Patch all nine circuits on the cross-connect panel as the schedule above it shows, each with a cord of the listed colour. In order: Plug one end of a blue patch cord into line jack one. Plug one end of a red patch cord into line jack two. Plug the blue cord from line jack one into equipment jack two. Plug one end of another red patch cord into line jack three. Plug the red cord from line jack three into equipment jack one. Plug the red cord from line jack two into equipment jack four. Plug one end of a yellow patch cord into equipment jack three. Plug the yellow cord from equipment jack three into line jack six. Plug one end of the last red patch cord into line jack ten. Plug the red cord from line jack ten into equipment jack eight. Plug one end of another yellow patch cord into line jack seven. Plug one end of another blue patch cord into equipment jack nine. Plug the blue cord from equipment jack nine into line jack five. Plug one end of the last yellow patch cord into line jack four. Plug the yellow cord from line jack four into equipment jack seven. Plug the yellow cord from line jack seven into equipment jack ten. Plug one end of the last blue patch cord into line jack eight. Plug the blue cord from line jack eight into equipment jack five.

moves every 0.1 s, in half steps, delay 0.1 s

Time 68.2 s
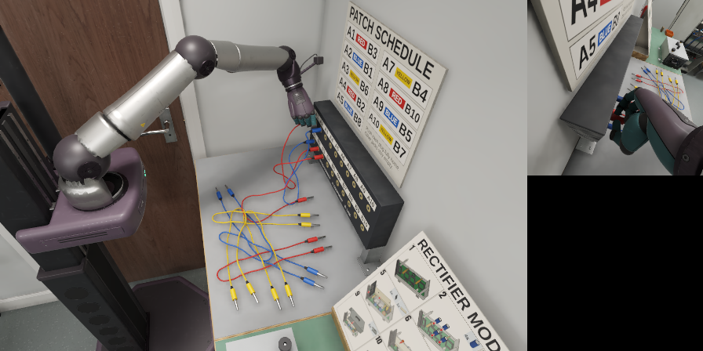C544 R545660483532593517517512402000t514538605i518559609m507545563r490543556l478541551e463583439

R516498497504498496500
R508500494504500492500
R504502492507500490500
R503502490507500490500
R503502490
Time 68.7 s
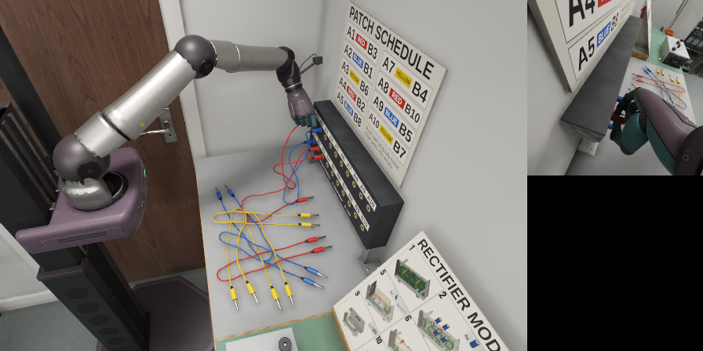C544 R545660483535592518517512402000t514538605i518559609m507545563r490543556l478541551e463581439

hold
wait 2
R502500494t506521486i505477484
R500498498t502508496i502491496
R500496500t500499500i500501500
R498492502t500497500i500503500
